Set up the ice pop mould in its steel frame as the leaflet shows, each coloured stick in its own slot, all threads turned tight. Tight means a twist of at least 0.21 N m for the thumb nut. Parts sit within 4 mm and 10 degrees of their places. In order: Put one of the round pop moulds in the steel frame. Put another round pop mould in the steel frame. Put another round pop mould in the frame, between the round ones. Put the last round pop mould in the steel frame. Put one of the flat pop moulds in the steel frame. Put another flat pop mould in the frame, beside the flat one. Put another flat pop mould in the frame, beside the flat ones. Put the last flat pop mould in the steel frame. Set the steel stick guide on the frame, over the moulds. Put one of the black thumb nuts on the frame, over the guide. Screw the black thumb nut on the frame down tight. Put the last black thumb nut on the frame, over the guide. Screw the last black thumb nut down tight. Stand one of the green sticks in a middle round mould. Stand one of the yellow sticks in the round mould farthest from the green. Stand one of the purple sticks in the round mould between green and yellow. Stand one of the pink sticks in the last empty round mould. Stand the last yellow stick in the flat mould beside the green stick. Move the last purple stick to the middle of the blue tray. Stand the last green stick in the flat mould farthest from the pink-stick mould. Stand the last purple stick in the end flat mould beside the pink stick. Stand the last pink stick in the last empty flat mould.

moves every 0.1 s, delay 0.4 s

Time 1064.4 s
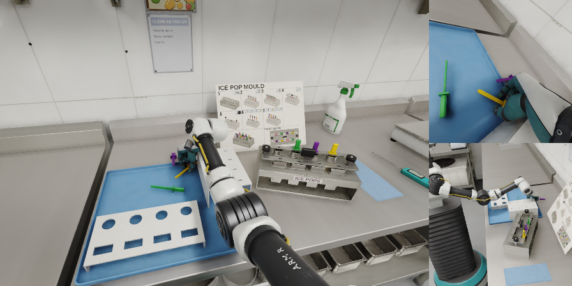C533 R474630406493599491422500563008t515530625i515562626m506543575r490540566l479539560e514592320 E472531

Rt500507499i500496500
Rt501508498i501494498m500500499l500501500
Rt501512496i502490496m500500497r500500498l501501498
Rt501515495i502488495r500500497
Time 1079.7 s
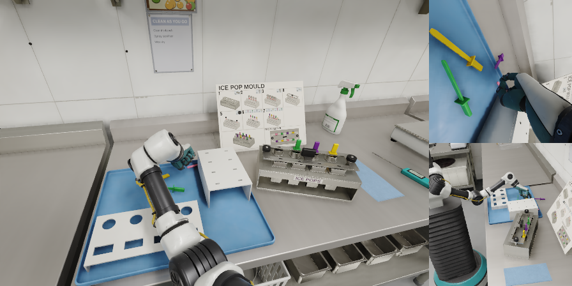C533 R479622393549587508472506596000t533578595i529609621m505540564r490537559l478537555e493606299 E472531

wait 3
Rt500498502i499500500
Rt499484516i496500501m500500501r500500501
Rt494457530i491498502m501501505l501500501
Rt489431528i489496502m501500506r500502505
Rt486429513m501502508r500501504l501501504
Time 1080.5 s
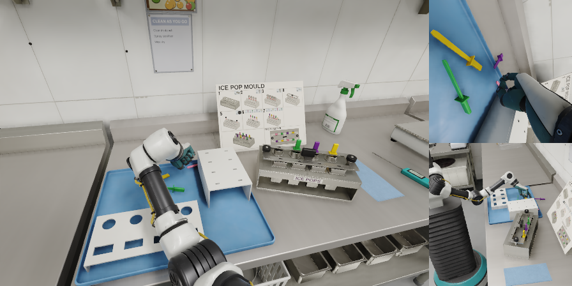C533 R479621393549587508472507596000t533578595i529609621m505540564r490537559l478537555e493606299 E472531

Rt487450499i495498501m500502505
Rt492475495m500503504r500500502
Rr500501501
Rr500501501l500501501
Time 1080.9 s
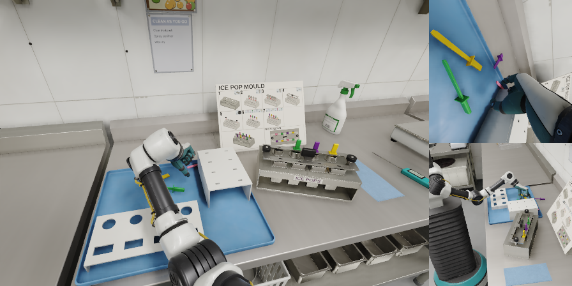C533 R479621393549587508472507596046t523513628i517606623m506541571r490539563l479537556e493606299 E472531

R498498503501499501500t500515501i500490501r500502502
R495499510503496503500t500517501i500488501
R493499518505494505500t500514501i500487501
R490499526507491507500t500512500i500489500
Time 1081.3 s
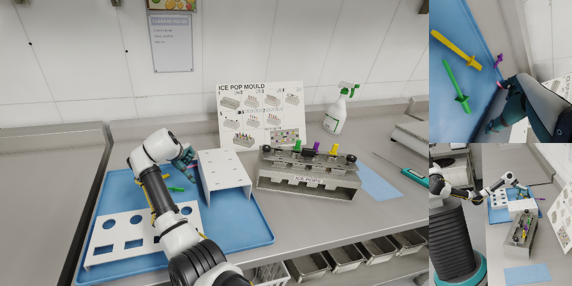C533 R479621393549587508472507596071t515488623i515604624m506544575r491539564l479538559e493606299 E472531

R490499527507491508500t500514500i500489500
R492499521506493506500t500513500i500490500
R494499513504496504500t500510500i500489500
R497498504502498502500t500509500i500488500
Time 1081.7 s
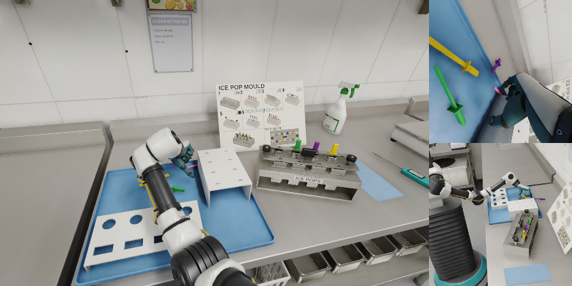C533 R476622401542589517464499593045t515507625i515589626m506544575r491541566l479539560e495604302 E472531

Rt500508500i500487500
Rt500509500i500488500
Rt500503500i500494500
Rt500504500i500496500
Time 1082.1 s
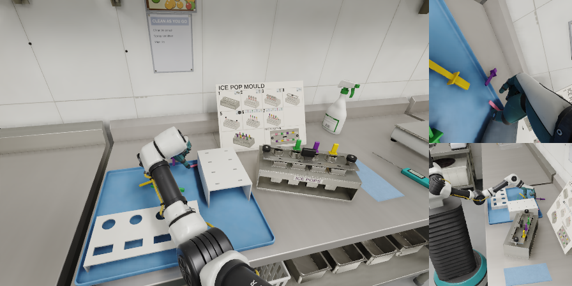C533 R473622407535590525458492590023t515521625i515574626m506544575r491541566l479539560e496603304 E472531

Rt500503499i500495499m500500499
Rt501507498i501491498m500500497r500500498l500500498
Rt500502500i500500499m500499500r499500500l501500500
Rm500500501l500500501
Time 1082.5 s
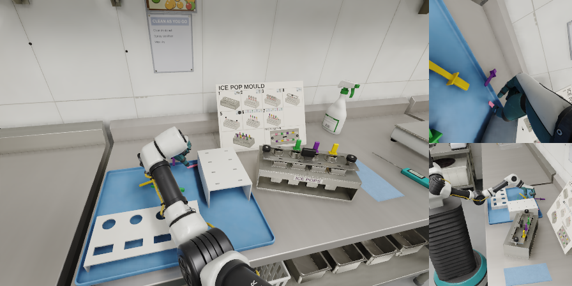C533 R473622407535590525458491590011t515528625i515564626m506544575r491541566l479539560e496603304 E472531

Ri499505501r500500501l500500501
R500501500t499497500i499504501
R502506501t500498500
R504509502
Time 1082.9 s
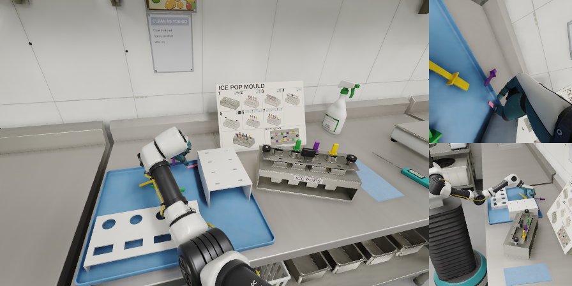C533 R473622407535590525458491590005t515532624i516560625m507543574r490540566l479539559e496603304 E472531

R504511502i500501500
R504510502
R503508501
R502505500
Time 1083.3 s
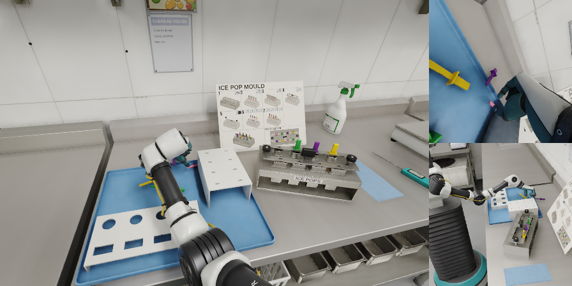C533 R474625408535590525458491590009t515530624i515564625m507544574r490541566l478539560e497604304 E472531

R501503500
R502503500
R502503500
R502503500
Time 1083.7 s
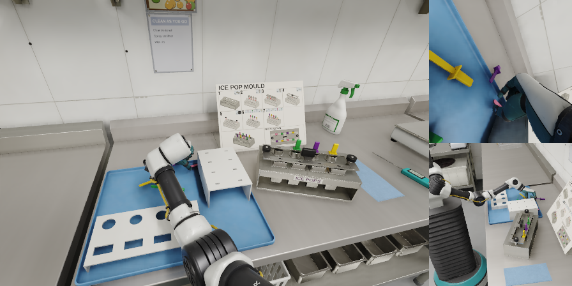C533 R476629409535590525458491590010t515530624i515564625m507544574r490541566l478539560e498605304 E472531

R501503499
Rt501499500
hold
hold
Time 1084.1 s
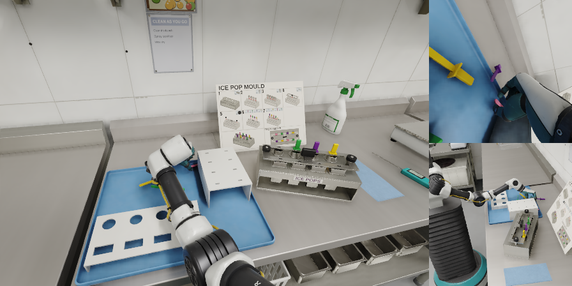C533 R476630410535590525458491590009t514530624i515564625m507544574r490541566l478539560e499605305 E472531

R501501499499500499500t501502500i500497499
R500500499497500498500t502506499i501493498m500500497r500500498l501500498
R500500500495500497500t501508499i501492498r500500497l501500497
R499500500494500497500m500500497
R499499499495500498500t501505499i500497499m500500497r500500497l501500497
Rt501502500i500499500m500500497r500500497
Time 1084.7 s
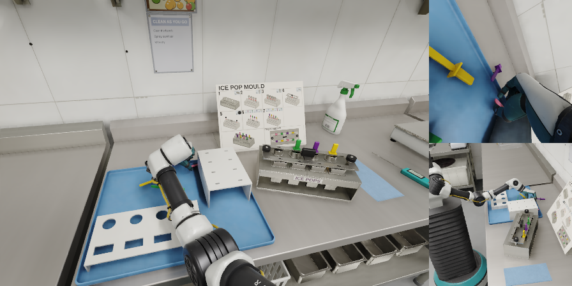C533 R476630410536590523458494590006t514532624i516561624m507544574r490541566l479539559e499604306 E472531

Rm500500497l500500498
Ri501497500m500500497r500501497l500501498
Rt501504499i501496499m500500497
Ri501495498m500500497r499501498l500501498
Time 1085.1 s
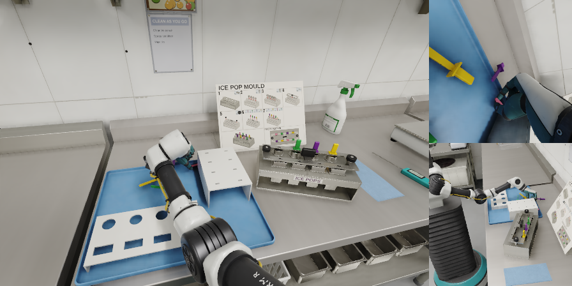C533 R476630410539590517458501591000t515536623i516558624m507544570r490540562l479539555e498600308 E472531

Rt501505498m500500497r499501498
Rt500506498i500495499l500501498
Rt501506498m500501498r500501498
Rl500501499
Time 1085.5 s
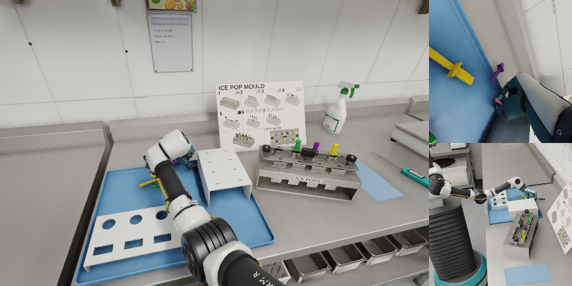C533 R476630410539590517458501591000t515535624i516557624m507544566r490541559l479540553e498600308 E472531

Rr500501499
R500495499
R500491499
R500487500t501504499
R499486500t500502500i500498499m500499501r500500501l500500501
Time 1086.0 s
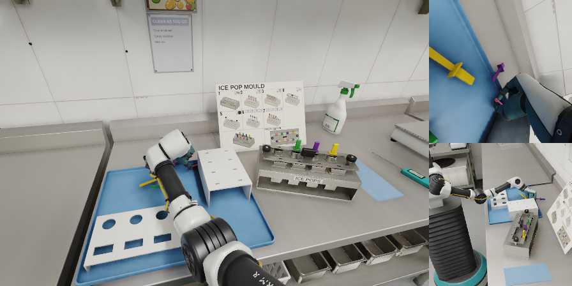C533 R476630410539590517458501591000t515536623i516557624m507545563r490542557l478542551e498600308 E472531

R499487500t500501500m500499503r500499502l501499502
R499489499r500499503
R500492499i500498500m500500503l501499502
hold
